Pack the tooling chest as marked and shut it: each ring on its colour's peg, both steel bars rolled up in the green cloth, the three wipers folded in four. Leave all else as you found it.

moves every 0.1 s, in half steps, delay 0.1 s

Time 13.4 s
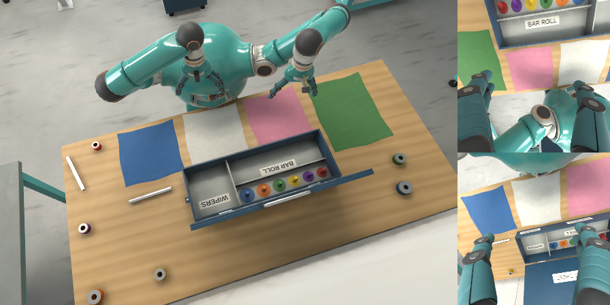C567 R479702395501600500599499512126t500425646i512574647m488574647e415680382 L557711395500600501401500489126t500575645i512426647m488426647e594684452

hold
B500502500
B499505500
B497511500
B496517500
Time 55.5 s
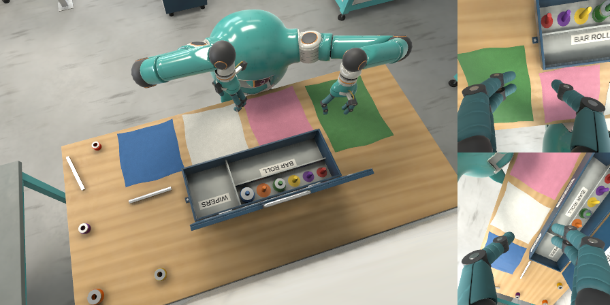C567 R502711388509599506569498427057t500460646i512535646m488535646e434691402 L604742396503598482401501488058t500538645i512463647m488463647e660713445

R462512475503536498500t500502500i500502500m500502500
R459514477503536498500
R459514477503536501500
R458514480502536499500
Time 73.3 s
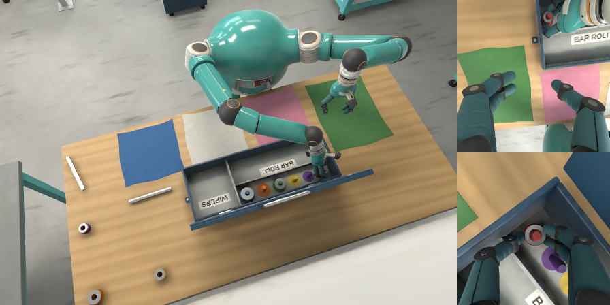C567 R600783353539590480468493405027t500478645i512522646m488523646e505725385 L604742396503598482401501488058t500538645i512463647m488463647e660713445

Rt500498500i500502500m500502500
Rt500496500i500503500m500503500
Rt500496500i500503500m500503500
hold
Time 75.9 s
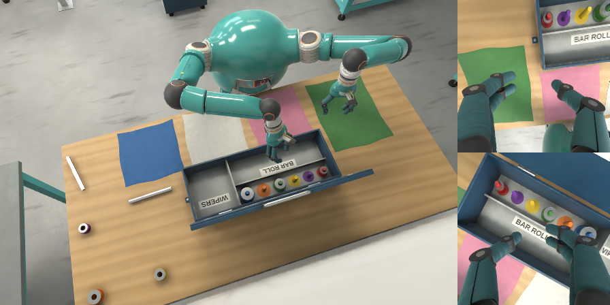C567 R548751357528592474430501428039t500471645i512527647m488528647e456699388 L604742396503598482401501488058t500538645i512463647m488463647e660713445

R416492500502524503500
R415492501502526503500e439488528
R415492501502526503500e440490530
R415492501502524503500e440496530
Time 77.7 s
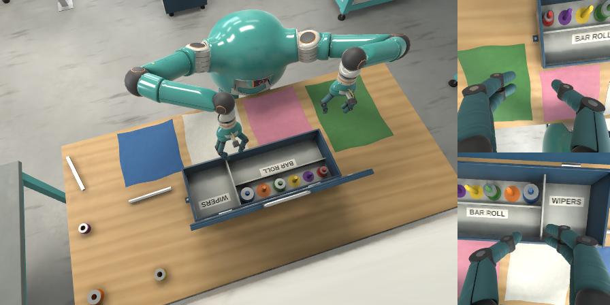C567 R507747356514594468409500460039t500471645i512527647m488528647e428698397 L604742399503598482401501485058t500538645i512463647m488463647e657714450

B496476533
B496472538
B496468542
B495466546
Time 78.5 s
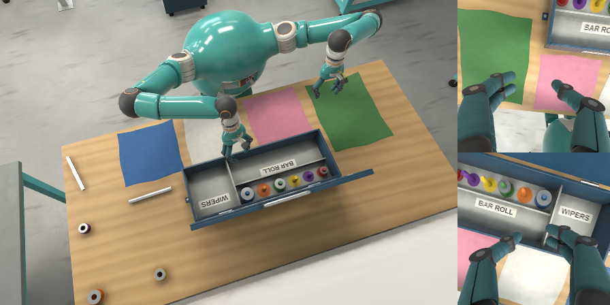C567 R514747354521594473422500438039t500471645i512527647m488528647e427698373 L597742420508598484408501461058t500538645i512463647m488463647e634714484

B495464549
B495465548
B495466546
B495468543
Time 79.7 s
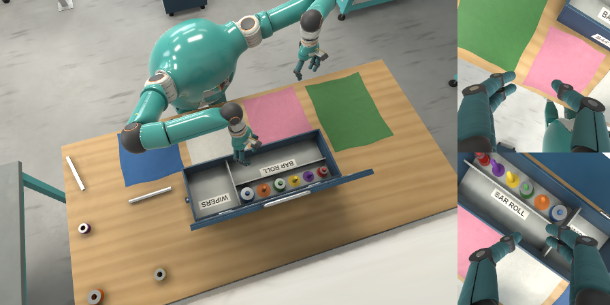C567 R522747353529594481444500417039t500471645i512527647m488528647e433698347 L581742441512598487424501435058t500538645i512463647m488463647e600714512

hold
hold
hold
R481500493500504500500t500496500i500504500m500504500
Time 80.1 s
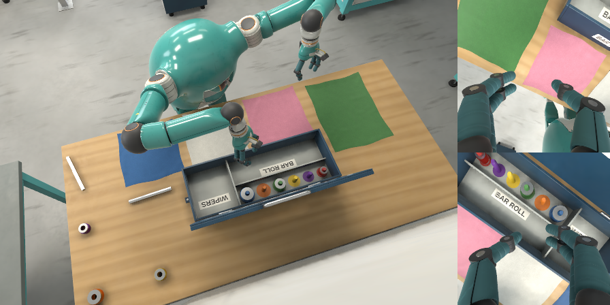C567 R522747354529594480444500417039t500471645i512527647m488528647e433698347 L581742441512598487424501435058t500538645i512463647m488463647e600714512

R462502486500510500500t500490500i500510500m500509500
R442502481500516500500t500491500m500509500
R426502475500520500500
R416500471500522500500
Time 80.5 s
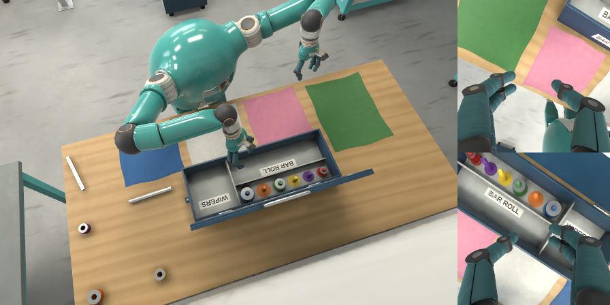C567 R513747350527594478437500422054t500463645i512535647m488535647e422700347 L581742441512598487424501435058t500538645i512463647m488463647e600714512

R416502471500522500500
R419502472501522502500
R419502472501522502500
R419502472501522502500
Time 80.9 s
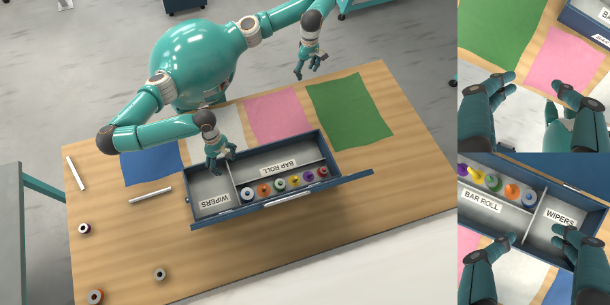C567 R495747343523594474425500434057t500462645i512537647m488537647e406706349 L581742441512598487424501435058t500538645i512463647m488463647e600714512

R416502471500524500500
R418502470500524500500
R418502470499522503500
R419502472499522503500
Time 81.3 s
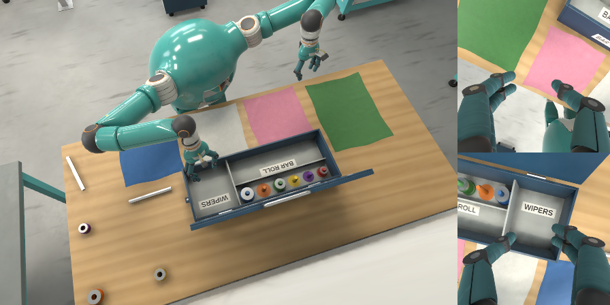C567 R477748337519594471415501448057t500462645i512537647m488537647e392713355 L581742441512598487424501435058t500538645i512463647m488463647e600714512

R418502470500522500500
R416504471500522500500
R416502471501522502500
R418502470501522502500
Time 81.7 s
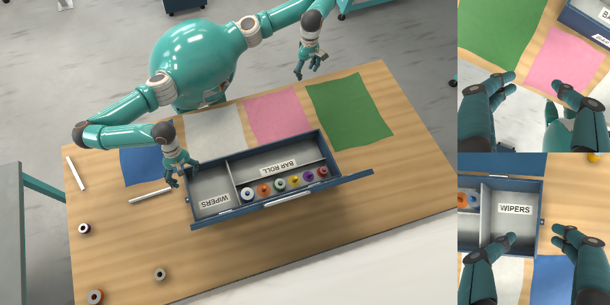C567 R458749330513594468407501463057t500462645i512537647m488537647e380719363 L581742441512598487424501435058t500538645i512463647m488463647e600714512

R418506470498524501500
R419508472498524501500
R419508472501522502500
R419508472501522502500
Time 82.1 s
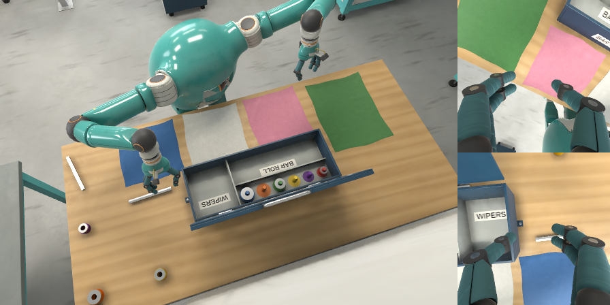C567 R443750324508594467403500477057t500462645i512537647m488537647e373723369 L581742441512598487424501435058t500538645i512463647m488463647e600714512

R418510473498522501500e472522538
R418512473498520501500e474524536
R418514473500520500500e479518533
R418516473500522500500e482514531
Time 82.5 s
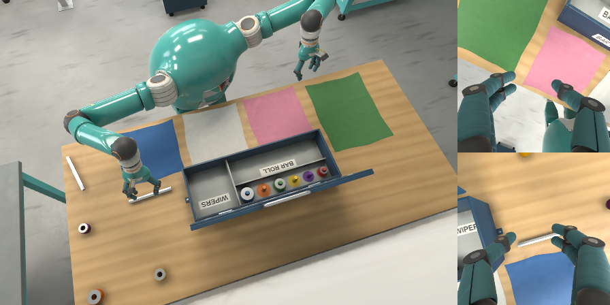C567 R423752317502594466400500495057t500462645i512537647m488537647e366728379 L581742441512598487424501435058t500538645i512463647m488463647e600714512

R419518475498522501500e484514530
R419518475498520501500
R419520475500520500500
R419520475501520502500
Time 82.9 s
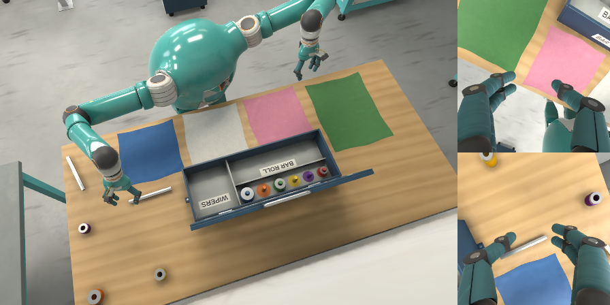C567 R405756311497594466401501510057t500462645i512537647m488537647e363730386 L581742441512598487424501435058t500538645i512463647m488463647e600713512

R419520475499520503500e492508517
R420520476498520501500e494510513
R421520475498522501500e494506513
R419522475498522501500e497502507
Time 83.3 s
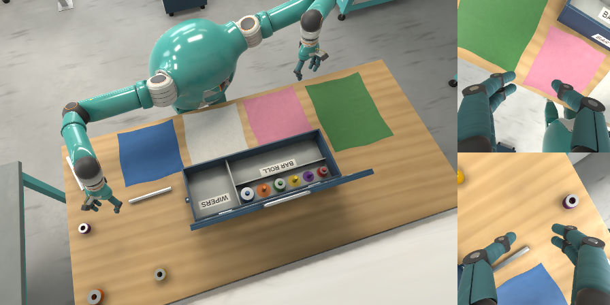C567 R387761306492594467403500526057t500462645i512537647m488537647e361731389 L581742441512598487424501435058t500538645i512463647m488463647e600714512

R419520475500520500500e500500500
R416522474500520500500e501500497
R423518474498520501500e503498493
R439516480499516503500e503498493
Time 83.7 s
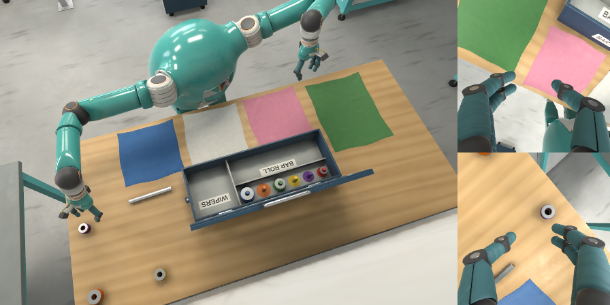C567 R369765300487594469409501540057t500462645i512537647m488537647e362731388 L581742441512598487424501435058t500538645i512463647m488463647e600713512

R455512486499512503500
R476506492
R492502498
hold
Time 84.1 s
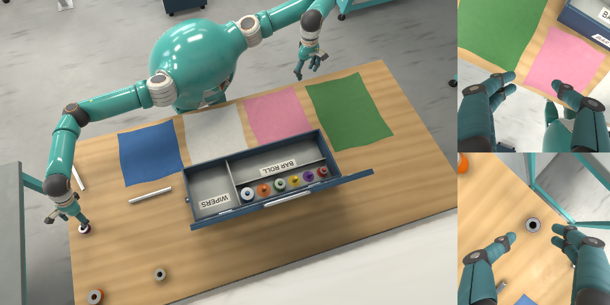C567 R361767297484594470412500547057t500462645i512537647m488537647e362731387 L581742441512598487424501435058t500538645i512463647m488463647e600713512

hold
R501512497
R500526493
R497544488
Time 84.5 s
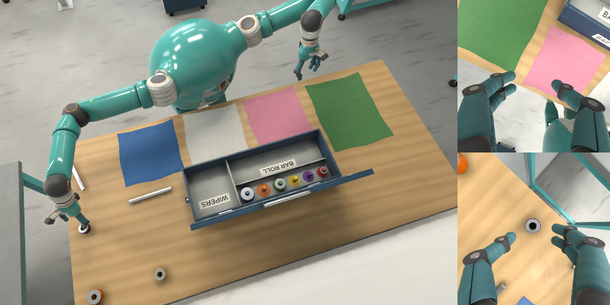C567 R361770297484594470412500547057t500462645i512537647m488537647e362731387 L581742441512598487424501435058t500538645i512463647m488463647e600713512

R497554485e502512496
R497560488e502516492
R498558489e501514494
R498550494e500508500
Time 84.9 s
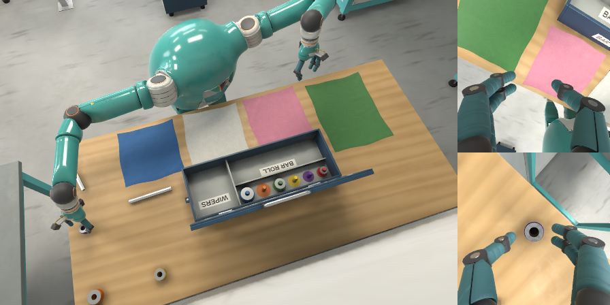C567 R360781294484594470412500547057t500462645i512537647m488537647e362733386 L581742441512598487424501435058t500538645i512463647m488463647e600714512

R499536498e499506503
R501518502e499506506
hold
R500500500
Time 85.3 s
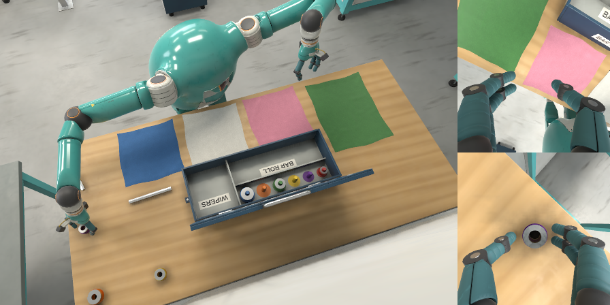C567 R360787293484594470412500547057t500462645i512537647m488537647e362734386 L581742441512598487424501435058t500538645i512463647m488463647e600714512

hold
Rt500504500i500496500m500496500
Rt500505500i500495500m500495500
Rt500505500i500495500m500495500
Rt500505500i500495500m500495500
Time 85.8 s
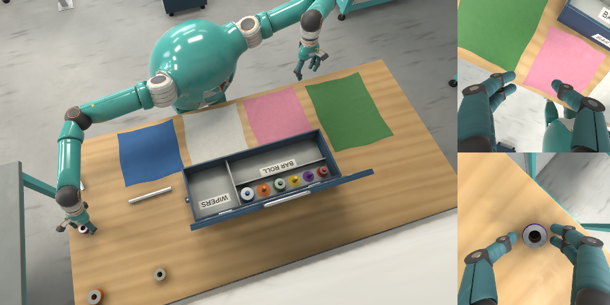C567 R360787293484594470412500547051t500466645i512534647m488534647e362735386 L581742441512598487424501435058t500538645i512463647m488463647e600714512

Rt500505500i500495500m500495500
Rt500505500i500495500m500495500
Rt500505500i500495500m500495500
Rt500505500i500495500m500495500
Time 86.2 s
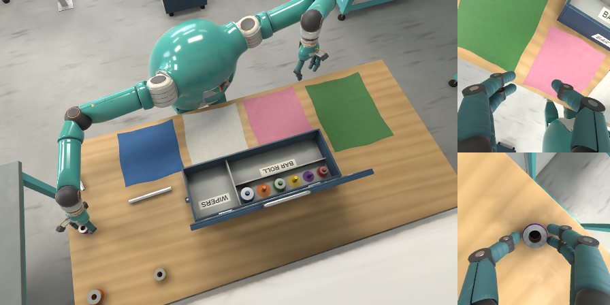C567 R360787293484594470412500547039t500472645i512528647m488528647e362735386 L581742441512598487424501435058t500538645i512463647m488463647e600714512

Rt500505500i500495500m500495500
Rt500505500i500495500m500495500
Rt500502499i500498499m500498499
Rt500507498i500494498m500495498
Rt500512496i500491497m500491497
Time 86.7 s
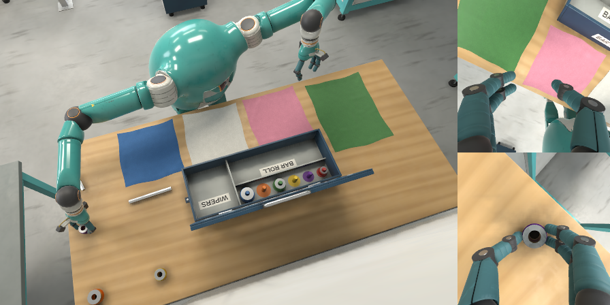C567 R360787293484594470412500547033t500474646i512525647m488525647e362735386 L581742441512598487424501435058t500538645i512463647m488463647e600714512

Rt500514495i500490497m500490497
hold
Rt500513496i500490497m500490497
Ri500489497
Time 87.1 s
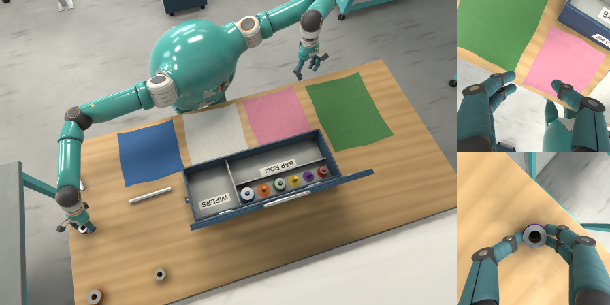C567 R360787293484594470412500547031t500476645i512525646m488524646e362735386 L581742441512598487424501435058t500538645i512463647m488463647e600714512

hold
hold
R500480500
R501458502
R506434506
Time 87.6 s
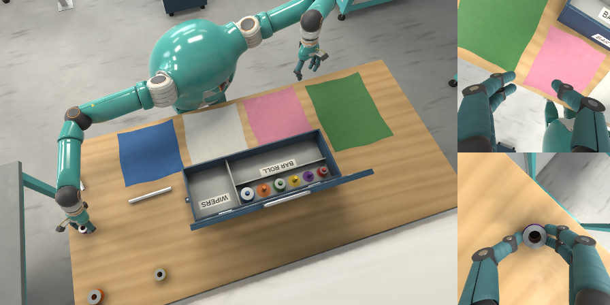C567 R360784293484594470412500547031t500476645i512524646m488524646e363733386 L581742441512598487424501435058t500538645i512463647m488463647e600714512

R512420511e500488500
R522414515e500490500
R530422521e499488503
R549438527500496500500e499488506
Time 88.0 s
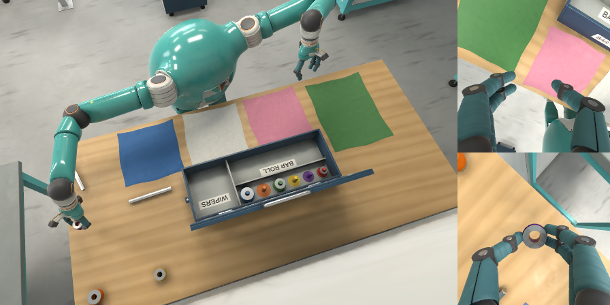C567 R363770296484594470412500547031t500476645i512524646m488524646e362731386 L581742441512598487424501435058t500538645i512463647m488463647e600713512

R566454531500492500500e499496503
R576466532502484499500e497500507
R580476531502478499500e498502504
R580484531502478499500e500502500
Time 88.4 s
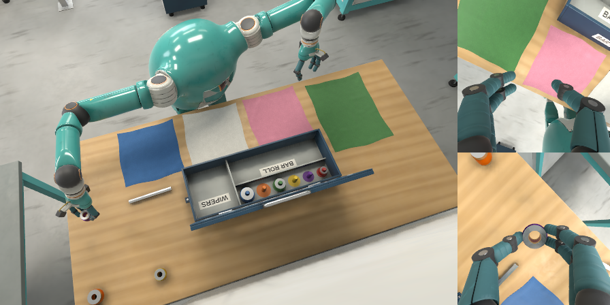C567 R378758303487594468408500539031t500476645i512524646m488524646e362730388 L581742441512598487424501435058t500538645i512463647m488463647e600713512

R583488532502480499500e500502500
R585490530500480500500e503500493
R585490530500480500500e506498487
R585490530502480499500e506496484
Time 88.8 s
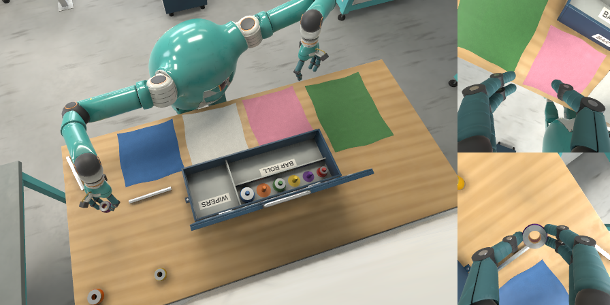C567 R396756310491594466403499524031t500476645i512524646m488524646e362730386 L581742441512598487424501435058t500538645i512463647m488463647e600714512

R586490532502480499500e508494480
R583490532502482499500e511494476
R583490532501482497500e516494470
R585490530501480497500
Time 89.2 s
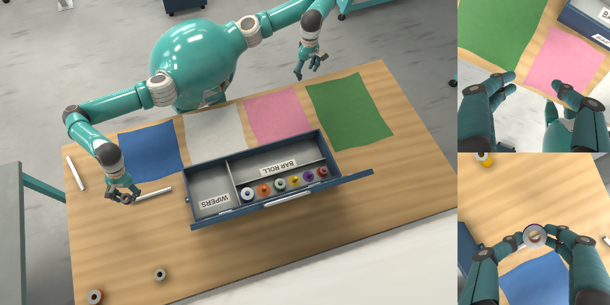C567 R412754316495594466401499512031t500476645i512524646m488524646e364729383 L581742441512598487424501435058t500538645i512463647m488463647e600713512

R585490530500480500500
R582490530500482500500
R584490529502482499500
R585492530502480499500
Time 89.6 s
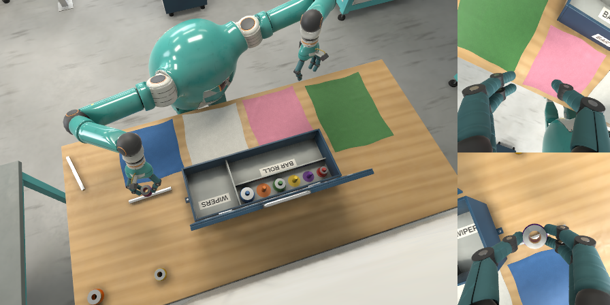C567 R432752324501594465400500496031t500476645i512524646m488524646e370724373 L581742441512598487424501435058t500538645i512463647m488463647e600714512

R584492529500480500500
R582494527500482500500
R584496526502482499500
R586496525502480499500
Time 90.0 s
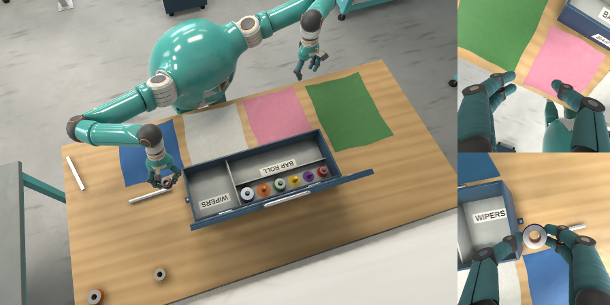C567 R451750330506594466402499482031t500476645i512524646m488524646e379718364 L581742441512598487424501435058t500538645i512463647m488463647e600714512

R586496525500480500500
R587498524499482498500
R586500522501482497500
R585502521502482499500e568472465
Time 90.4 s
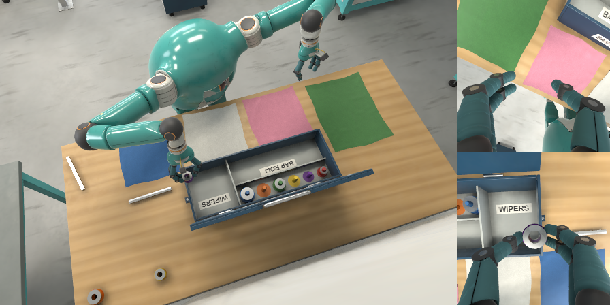C567 R470750336511594467405500468031t500476645i512524646m488524646e393713354 L581742441512598487424501435058t500538645i512463647m488463647e600714512

R587502519500482500500e572470467
R587500519499482498500e571472473
R587502519500482500500
R587502519500482500500
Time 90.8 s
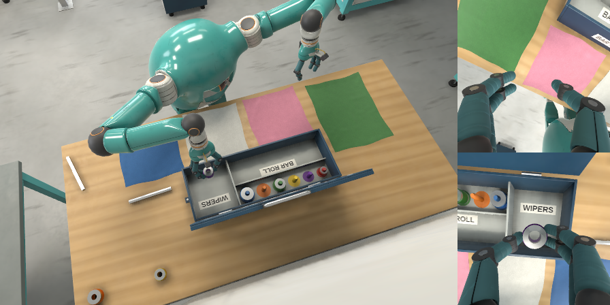C567 R489750341515594470410500456031t500476645i512524646m488524646e409707348 L581742441512598487424501435058t500538645i512463647m488463647e600713512

R588502521499482498500
R588502521499482498500
R587502519500482500500
R587502519502480499500e578490494
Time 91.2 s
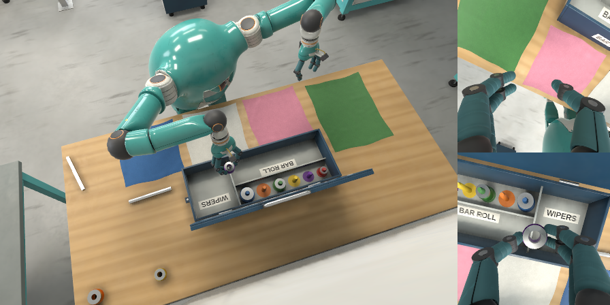C567 R505751345518594471416499445031t500476645i512524646m488524646e422705345 L581742441512598487424501435058t500538645i512463647m488463647e600713512

R587502519501480497500e574490499
R586504518499480498500e575494501
R586506518499480498500
R586508515499482498500
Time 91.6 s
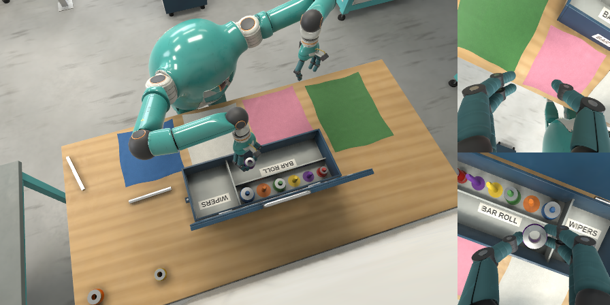C567 R525752349522594475425500434031t500476645i512524646m488524646e440703344 L581742441512598487424501435058t500538645i512463647m488463647e600714512

R587510512500482500500
R587514512500484500500
R588516509499486498500
R588518507499484498500
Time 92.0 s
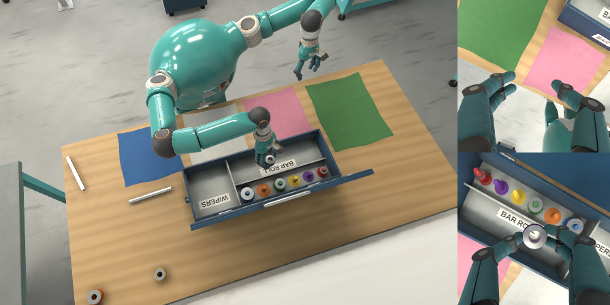C567 R544754352525594478435500424031t500476645i512524646m488524646e457705346 L581742441512598487424501435058t500538645i512463647m488463647e600713512

R586522503499484498500e570512523
R585522502499484498500e570516526
R582522504499484498500e568522527
R567520504499488498500
